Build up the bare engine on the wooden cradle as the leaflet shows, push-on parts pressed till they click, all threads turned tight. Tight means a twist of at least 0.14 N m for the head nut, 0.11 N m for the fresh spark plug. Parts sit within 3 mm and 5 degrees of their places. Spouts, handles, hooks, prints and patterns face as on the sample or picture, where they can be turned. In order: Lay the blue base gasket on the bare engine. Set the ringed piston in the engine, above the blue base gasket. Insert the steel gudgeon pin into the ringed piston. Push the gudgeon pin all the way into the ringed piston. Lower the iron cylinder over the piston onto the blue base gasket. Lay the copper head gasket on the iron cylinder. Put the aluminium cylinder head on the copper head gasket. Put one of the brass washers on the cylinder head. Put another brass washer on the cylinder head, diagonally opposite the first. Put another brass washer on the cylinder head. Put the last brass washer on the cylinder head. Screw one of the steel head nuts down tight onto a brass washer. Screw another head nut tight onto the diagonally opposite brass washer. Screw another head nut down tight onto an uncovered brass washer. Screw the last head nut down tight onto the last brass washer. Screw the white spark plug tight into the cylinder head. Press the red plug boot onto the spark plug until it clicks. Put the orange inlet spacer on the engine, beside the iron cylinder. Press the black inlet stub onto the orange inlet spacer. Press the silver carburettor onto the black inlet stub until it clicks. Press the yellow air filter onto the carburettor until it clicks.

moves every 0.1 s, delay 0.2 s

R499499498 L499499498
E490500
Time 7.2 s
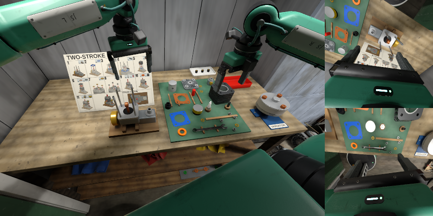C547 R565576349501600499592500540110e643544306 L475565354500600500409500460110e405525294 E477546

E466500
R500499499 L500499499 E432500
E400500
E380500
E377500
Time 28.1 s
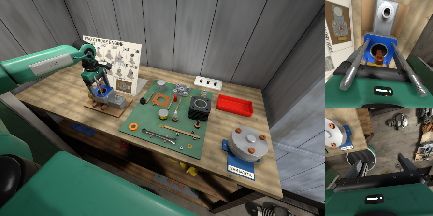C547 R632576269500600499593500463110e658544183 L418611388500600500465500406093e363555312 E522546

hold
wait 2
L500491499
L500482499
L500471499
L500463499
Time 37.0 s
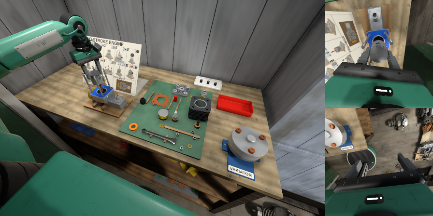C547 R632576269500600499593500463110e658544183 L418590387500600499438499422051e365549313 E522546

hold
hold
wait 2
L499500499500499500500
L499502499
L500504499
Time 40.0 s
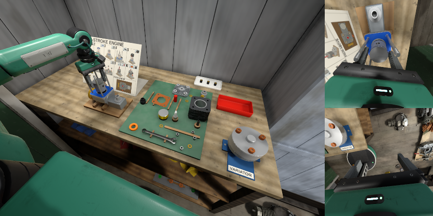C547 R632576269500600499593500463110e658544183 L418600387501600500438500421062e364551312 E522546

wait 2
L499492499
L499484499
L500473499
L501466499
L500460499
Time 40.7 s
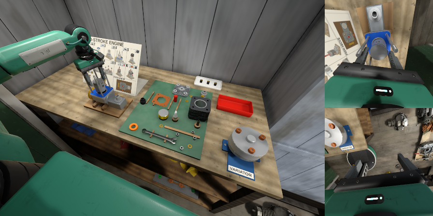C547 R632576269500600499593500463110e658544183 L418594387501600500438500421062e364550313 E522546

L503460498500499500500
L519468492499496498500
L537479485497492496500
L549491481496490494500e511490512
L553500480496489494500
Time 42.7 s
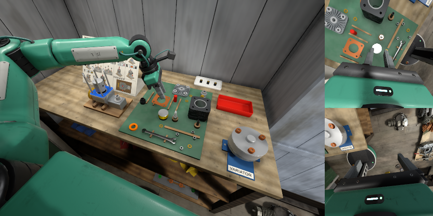C547 R632576269500600499593500463110e658544183 L505595358538592498495500400030e392543339 E522546

L549520484501490493500e536505518
L549521485501489493500
L548523485501489493500
L544524486502490493500
L538525487502491493500
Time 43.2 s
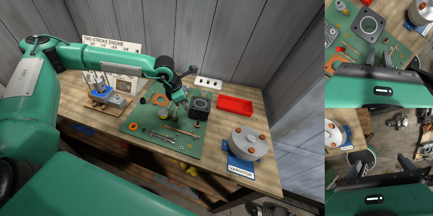C547 R632575269500600499593500463110e657544183 L531605350549587507515499401024e410544348 E522546

L526522491502493494500
L515518495501495496500e518515504
L506511498501497498500e510508502
Le503502501
hold
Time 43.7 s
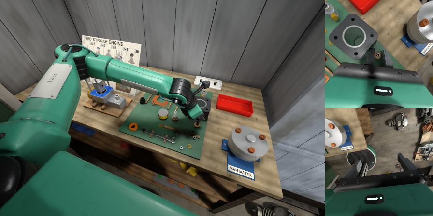C547 R632576269500600499593500463110e657544183 L547617346555582516528500404024e427553353 E522546

hold
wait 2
L498499500
hold
L498499500
hold
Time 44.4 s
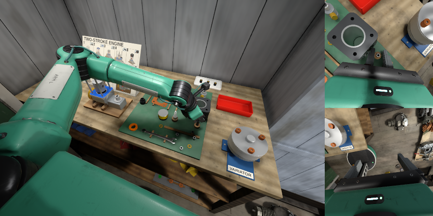C547 R632576269500600499593500463110e657544183 L546617346555582516528500404024e427554353 E522546

hold
L499509499
L499518498500499499500
L498521498
L498515499
L499508499
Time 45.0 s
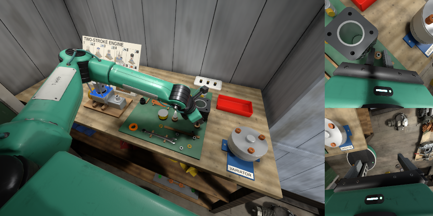C547 R632576269500600499593500463110e657544183 L546622346555582516528500404024e427556353 E522546

L499502499
hold
L499499500500500500493
hold
L499499499500500500493
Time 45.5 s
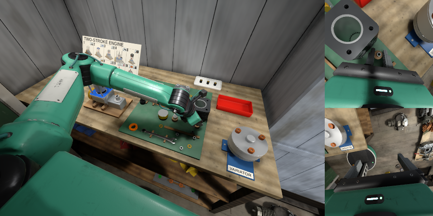C547 R632576269500600499593500463110e657544183 L546626346556582516529500404022e427560353 E522546

hold
L499499499500500500496
hold
L499499500500500500496
L498499500500500500504
hold
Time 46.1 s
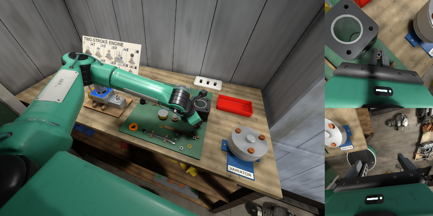C547 R632576269500600499593500463110e657544183 L546625346555582516529500404011e427560353 E522546

hold
L499499499
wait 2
L499494500
L499488500
L499482499e499487501
L498477499500500501500e499483500
L493473501499503506500e499474500
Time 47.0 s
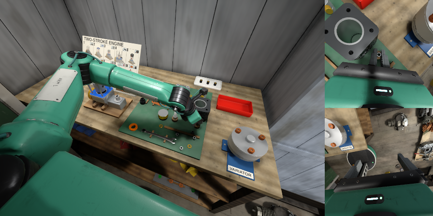C547 R632576269500600499593500463110e657544183 L546623346555582516529500404011e427558353 E522546

L485471502497505511500e500469498
L475472505497506515500
L465478507496507517500
L459482510496507517500
L456489511497507517500
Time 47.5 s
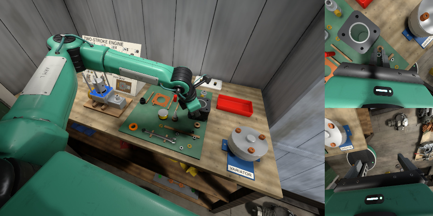C547 R632576269500600499593500463110e657544183 L537608348539592508521500402011e424542352 E522546

L455493512498507517500
L455496512498507518500e489487495
L454498512498507518500
L454498513499507518500
L453499514500507518500
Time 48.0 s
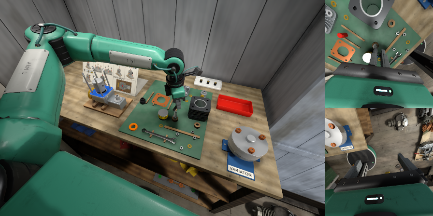C547 R632576269500600499593500463110e657544183 L515604353511599500508500400011e417536349 E522546

L453499514500507518500
L454500514500507518500e495493497
L455500514501507518500e496492497
L454500515502507518500e496494497
L454500515502507518500e494497497
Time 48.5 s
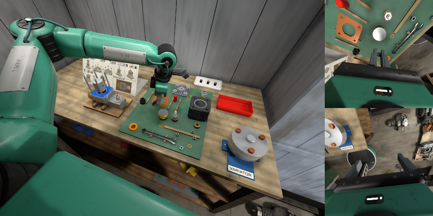C547 R632576269500600499593500463110e657544183 L494605359483599500496499400011e413534347 E522546

L454500515503507518500e494497497
L455500515503507518500e494496497
L456500515503508517500e493495496
L456499515504508517500
L456499515504507517500
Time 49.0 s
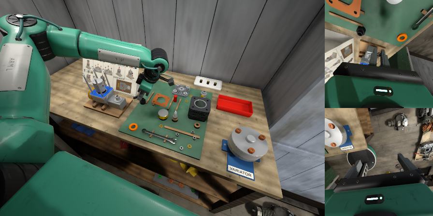C547 R632576269500600499593500463110e657544183 L469605368451587509482500402011e409531344 E522546

L456498516505507517500
L457498516505507517500
L458498516505507517500
L463498514505506515500
L468497512505505512500e494497496
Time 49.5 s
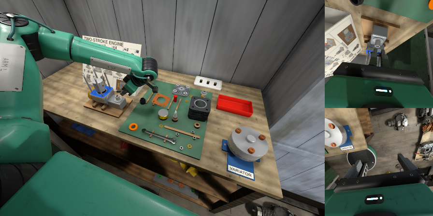C547 R632576269500600499593500463110e658544183 L449605375431570521471500404011e404530342 E522546

L475498509503503507500
L481498506
L487499504
L490499503
hold
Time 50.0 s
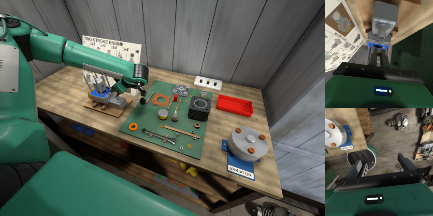C547 R632576269500600499593500463110e658544183 L435604381423558528465500406011e399530340 E522546

L498500500
hold
hold
L499499499
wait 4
L498499499
L496499500
L495500501
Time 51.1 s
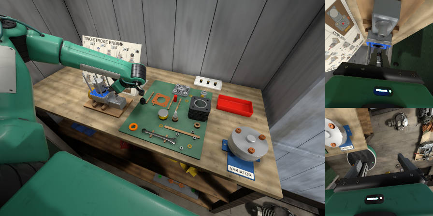C547 R632576269500600499593500463110e658544183 L433604381424558528465500406011e397530339 E522546

L494500502
L494500502500501500500
L494499502
L494499501
L494499501
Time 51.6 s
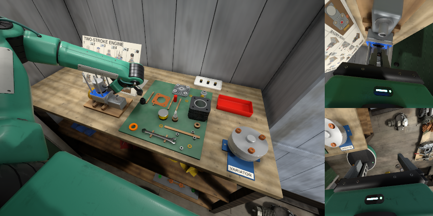C547 R632576269500600499593500463110e658544183 L431604383424558529465500406011e395530337 E522546

L494499501
L493499501
L493499501
L494499502
L494499502
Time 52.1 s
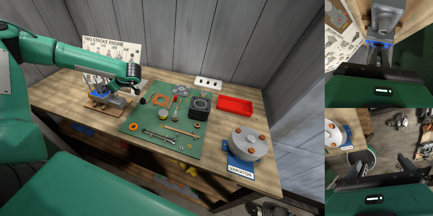C547 R632576269500600499593500463110e658544183 L427604384424558529465500406011e393531336 E522546

L494500501
L496500500
hold
hold
L499499499500500499510
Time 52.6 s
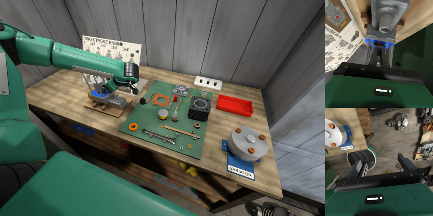C547 R632576269500600499593500463110e658544183 L426604385424558529465500407011e391531335 E522546

L499499499500500499508
hold
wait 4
L506499497
L513500494
L516500493
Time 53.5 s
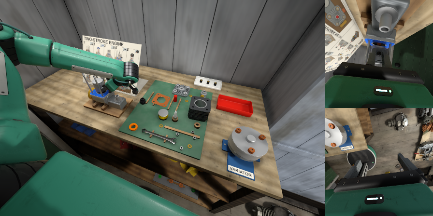C547 R632576269500600499593500463110e658544183 L426604384424559529465500406019e391531335 E522546

L513499494
L507499496
hold
hold
L499500500500500500481
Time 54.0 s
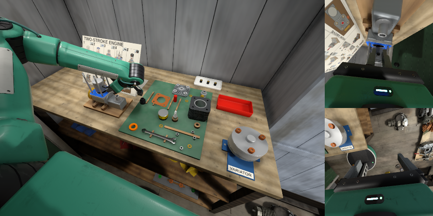C547 R632576269500600499593500463110e657544183 L432604382424559529464500407019e395530338 E522546

hold
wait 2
L499499499
L495499501
L490499503
L487499504
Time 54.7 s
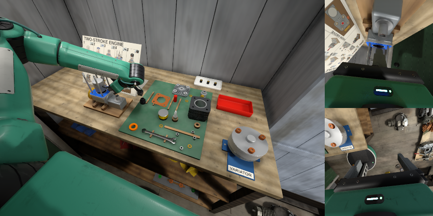C547 R632576269500600499593500463110e658544183 L432604382424558529464500407000e395531338 E522546

L487499503
L489499503
L492499502
L494500502e499498499
L495500501
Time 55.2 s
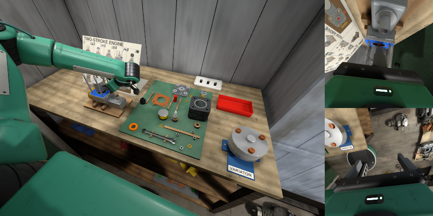C547 R632576269500600499593500463110e658544183 L426604384424559529465500407000e391531335 E522546

hold
L498499499
hold
hold
L505495497500500499500
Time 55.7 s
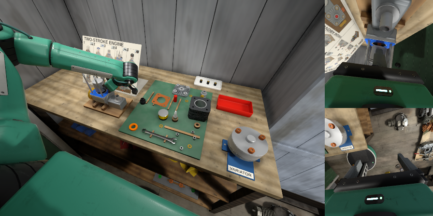C547 R632576269500600499593500463110e658544183 L425604385424559529464500407000e390531335 E522546

L510491495499500496500
L509487496497500491500
L502486498494500485500
L497484500493500482500
L496484500493500482500
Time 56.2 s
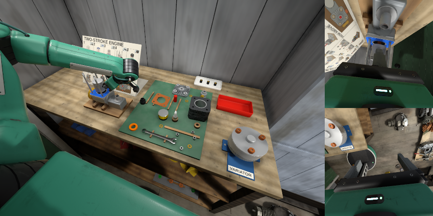C547 R632576269500600499593500463110e657544183 L427602384428564528464500407000e389530333 E522546

L498484500493500482500
L498484500493500482500
L496487501493500482500
L494490501493500482500
L491495502493500482500
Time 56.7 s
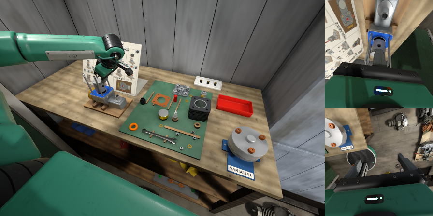C547 R632576269500600499593500463110e658544183 L427593384455588517464500407000e374534321 E522546

L488498504493499482518
L486500505493500482500
L486500504494500482540
L488500503494500485532e491507490
L491500502495500488540e495503494
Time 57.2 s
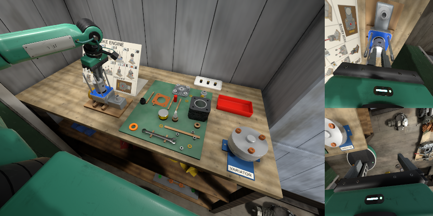C547 R632576269500600499593500463110e658544183 L421591386487599506464500407029e366541314 E522546

L496502501498500493500
L498506500
L500511499500500500500
L500515499
L500518499
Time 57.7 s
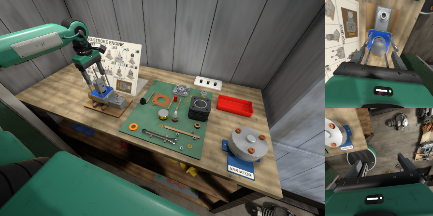C547 R632576269500600499593500463110e658544183 L418593388502600500464501407079e364543312 E522546

L500518499e501508503
L500517499
L500515499
L500508499
hold
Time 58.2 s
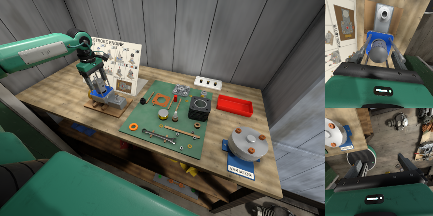C547 R632576269500600499593500463110e658544183 L418602388501600500464500407079e364546312 E522546

hold
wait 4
L501499499
hold
L500499499
hold
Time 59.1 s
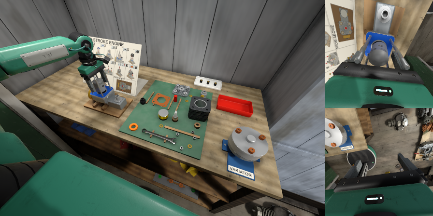C547 R632576269500600499593500463110e658544183 L419604388501600500464500407079e364546312 E522546

L499499499500500500497
L499499499
L499499499500499500497
hold
L499499499500500500497
hold
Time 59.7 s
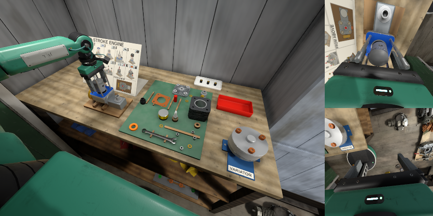C547 R632576269500600499593500463110e658544183 L418604388501600500465500406074e364546312 E522546

L500499499500500500497
hold
L500499499500500500497
hold
L500500499501500500497
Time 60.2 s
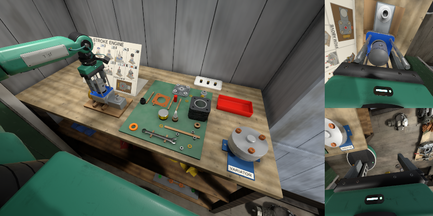C547 R632576269500600499593500463110e658544183 L418604388501600500465500406065e364546312 E522546

hold
L500499499500500500497
hold
L500499499500500500497
hold
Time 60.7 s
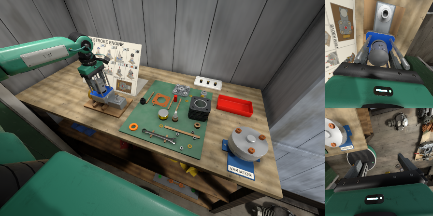C547 R632576269500600499593500463110e658544183 L418604388501600500465500406059e364546312 E522546

L499499499500500500497
hold
L500499499500500500497
hold
L500499499500500500497
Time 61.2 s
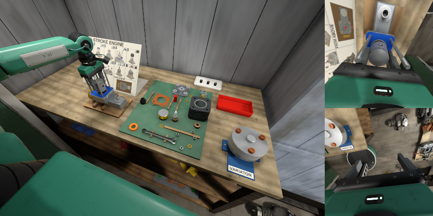C547 R632576269500600499593500463110e658544183 L418604388501600500465500406051e364546312 E522546

hold
hold
hold
L500499499500500500511
hold
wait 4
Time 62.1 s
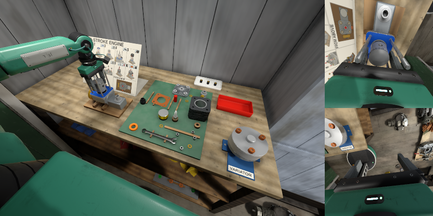C547 R632576269500600499593500463110e658544183 L418604388501600500465500406062e364546312 E522546

L500499499501500500497
hold
L500499499501500500497
hold
L500499499500500500497
hold
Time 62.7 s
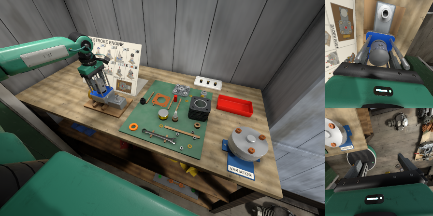C547 R632576269500600499593500463110e658544183 L418604388501600501465501406056e364546312 E522546

L500499499500500500497
hold
L500499499500500500497
hold
L500499499500500500497
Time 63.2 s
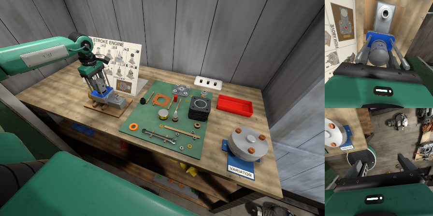C547 R632576269500600499593500463110e658544183 L418604388501600501465501406051e364546312 E522546

hold
hold
L500499499500500499511
hold
L499499499500500500500
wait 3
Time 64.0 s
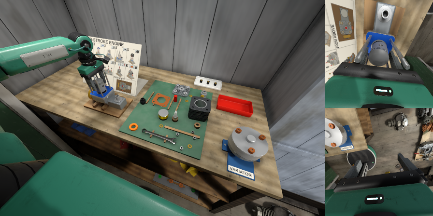C547 R632576269500600499593500463110e658544183 L418604388501600500465501406062e364546312 E522546

hold
L501499498500500500497
hold
L500499499500500500497
hold
L500500499500500500497
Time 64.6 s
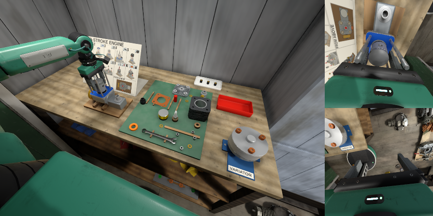C547 R632576269500600499593500463110e658544183 L418604387501600500465501406056e364546312 E522546

hold
L500499499500500500497
hold
L500499499500500500497
hold
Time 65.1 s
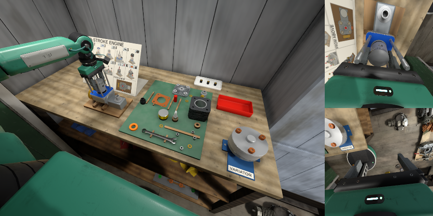C547 R632576269500600499593500463110e658544183 L418604387501600500465501406051e364546312 E522546

L500499499500500500497
hold
hold
L500499499501500500511
hold
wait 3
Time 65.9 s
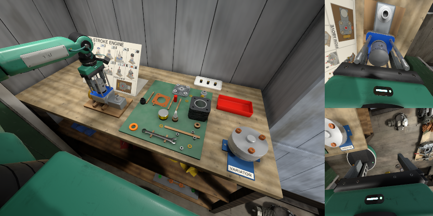C547 R632576269500600499593500463110e658544183 L419604388501600501465501406062e364546312 E522546

hold
L499499499499501500497
hold
L499499499500500500497
hold
L499499499500500500497
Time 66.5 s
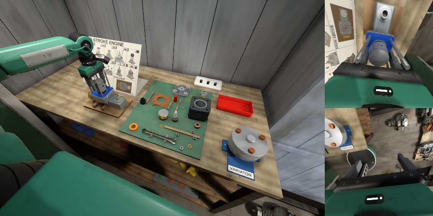C547 R632576269500600499593500463110e658544183 L418604388501600500464500407056e364546312 E522546

L500499499
L500499499500500500497
hold
L500499499500500500497
hold
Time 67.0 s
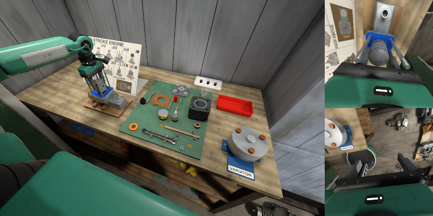C547 R632576269500600499593500463110e658544183 L418604388501600500464500407051e364546312 E522546

hold
hold
hold
L500499499500500500511
hold
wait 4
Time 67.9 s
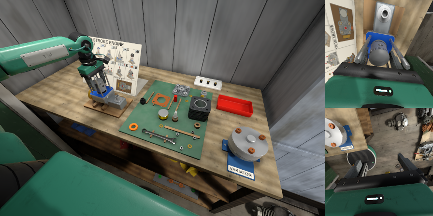C547 R632576269500600499593500463110e658544183 L418604388501600500464500407062e364546312 E522546

hold
L499489499
L499477499
L500464499
L500457498
L500453498
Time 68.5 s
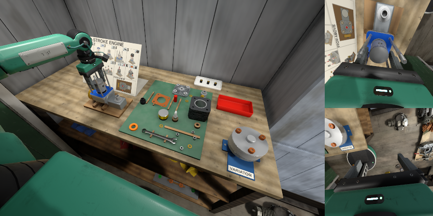C547 R632576269500600499593500463110e658544183 L418598387501600500464500407062e364545312 E522546

L504453498e506483504
L519462496
L537474492500499500500
L549489490
L553497490500499500500
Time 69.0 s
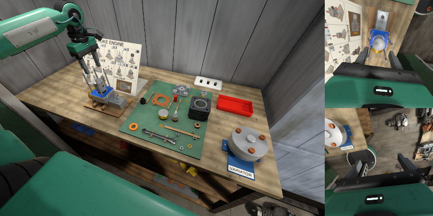C547 R632576269500600499593500463110e658544183 L423577386501600500464500407062e368537315 E522546

L554503489500499500500
L554505489e525484521
L554507489500499500500e527484521
L553507489500498499504e530484521
L553509489
